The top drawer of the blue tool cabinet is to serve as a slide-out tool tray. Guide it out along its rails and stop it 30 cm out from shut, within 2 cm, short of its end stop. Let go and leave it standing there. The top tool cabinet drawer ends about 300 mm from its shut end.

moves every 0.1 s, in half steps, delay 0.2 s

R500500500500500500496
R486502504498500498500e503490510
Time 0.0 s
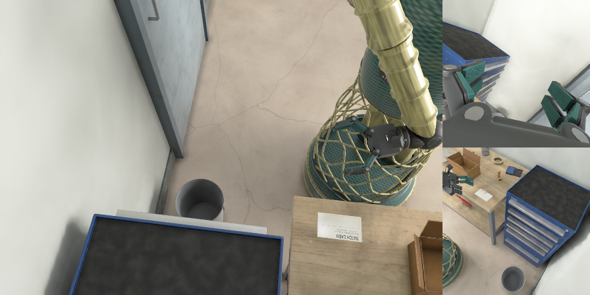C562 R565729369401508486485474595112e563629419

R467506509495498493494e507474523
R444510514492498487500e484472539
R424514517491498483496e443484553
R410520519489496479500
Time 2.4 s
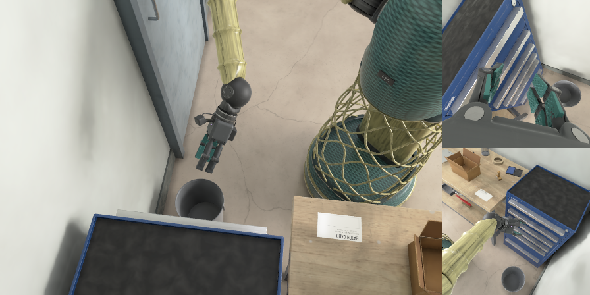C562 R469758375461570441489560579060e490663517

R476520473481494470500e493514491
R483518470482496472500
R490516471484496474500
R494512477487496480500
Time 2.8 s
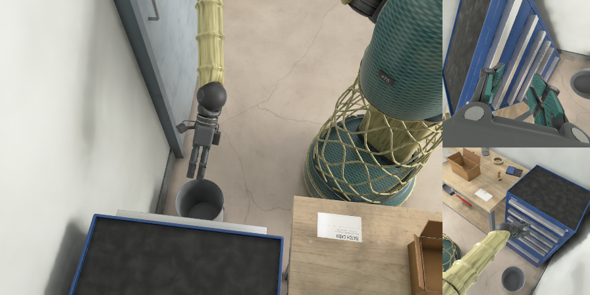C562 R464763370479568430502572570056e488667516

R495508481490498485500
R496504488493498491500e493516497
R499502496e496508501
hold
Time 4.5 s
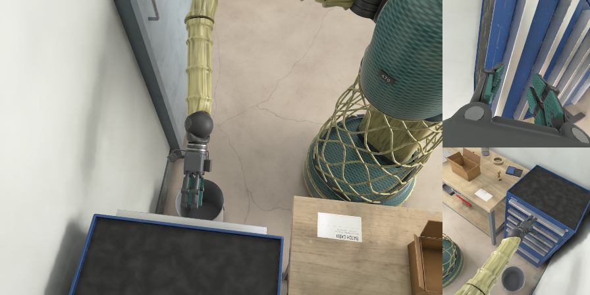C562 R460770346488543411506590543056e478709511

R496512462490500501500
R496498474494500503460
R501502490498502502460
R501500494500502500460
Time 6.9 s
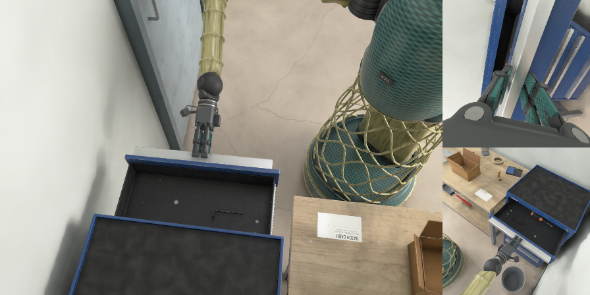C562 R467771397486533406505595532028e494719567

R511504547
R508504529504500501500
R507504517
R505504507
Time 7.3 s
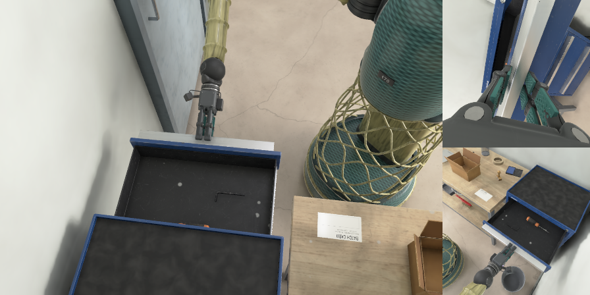C562 R469771409486533406505595532028e499715576

hold
hold
R504504501504500501528
R505504503
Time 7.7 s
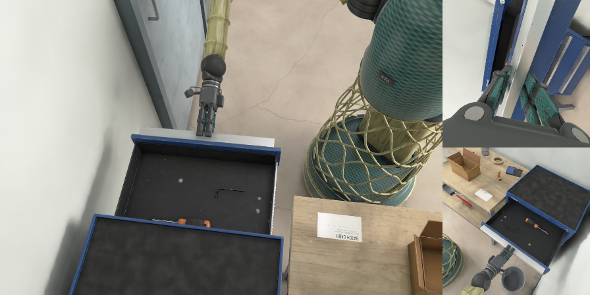C562 R469771411486533406505595532028e500715577

R505500503
R503498506502500500510
R505500518
R507498531500500500517
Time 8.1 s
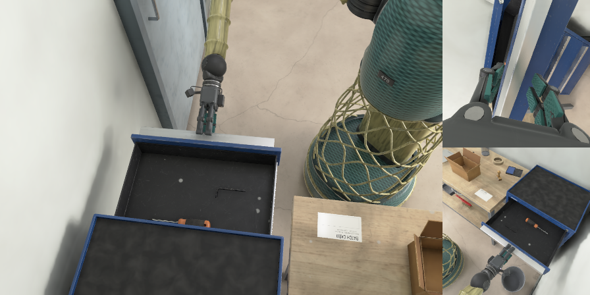C562 R469772412486534407505594533059e500714578

R508496539
R508496537
R507494535
R507494533502500500516
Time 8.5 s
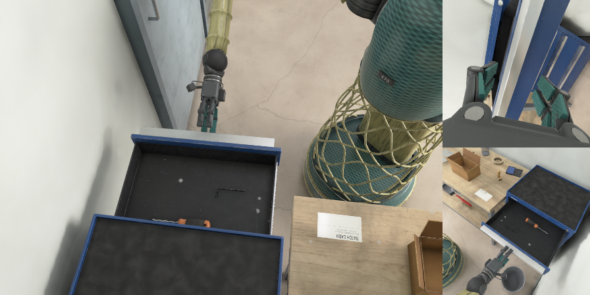C562 R471771419486534407505594533079e505710583

R507492531e519474521
R504492528
R504492526
R506492525500500500517
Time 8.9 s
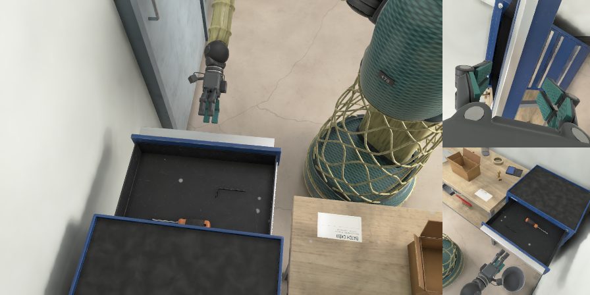C562 R472770427486534407505594534095e510704589

R506488525
R506486523
R502490514
R501496504
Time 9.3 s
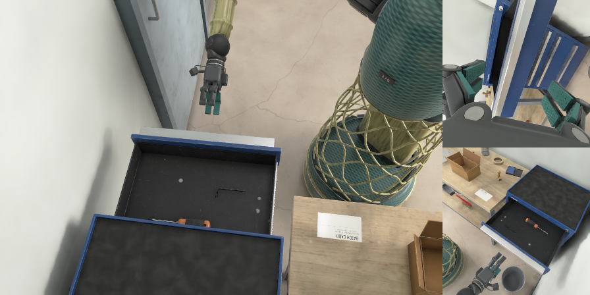C562 R473768433486534407505594533112e514700593

hold
hold
hold
hold
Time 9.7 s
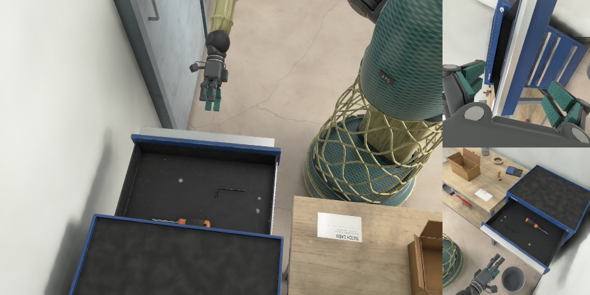C562 R473767434486534407505594534112e514699593

hold
hold
hold
hold
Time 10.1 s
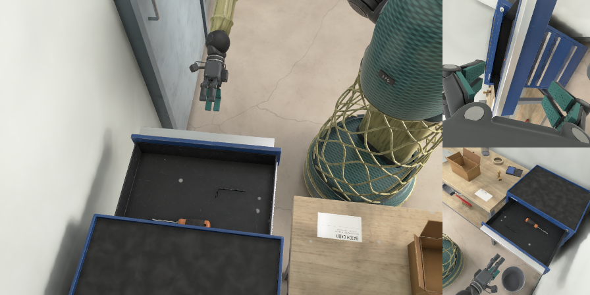C562 R473767434486534407505594534112e514699593

hold
hold
hold
hold
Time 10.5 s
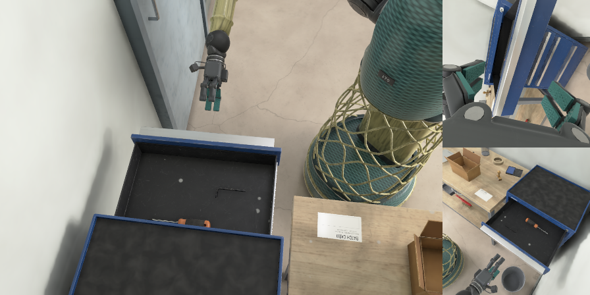C562 R473767434486534407505594534112e514699593

done
